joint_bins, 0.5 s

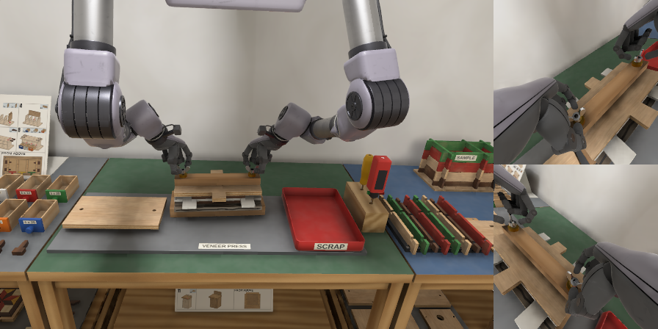R joints -36 7 101 -143 39 153, 218 -118 981, -13 24 -96, 97 25 -7, 14, tips 16 26 109, 23 67 109, 5 43 75, -11 40 66, -27 38 60. L joints -31 3 100 -143 46 143, 234 93 982, -17 -21 -96, -91 40 7, 14, tips 16 -26 109, 23 -67 109, 5 -43 72, -11 -40 66, -27 -38 59. Torso joints 770. Base. Camera -712 111 1467, 88 -20 -44, -20 -98 5

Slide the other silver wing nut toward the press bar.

128 128 127 128 128 128 22 128 133 128 128 125 128 128 128 128 128 128 128 128 128 128 128 128 127 129 127 127 21 128 123 128 128 132 128 128 128 128 128 128 128 128 128 128 128 128 128 128
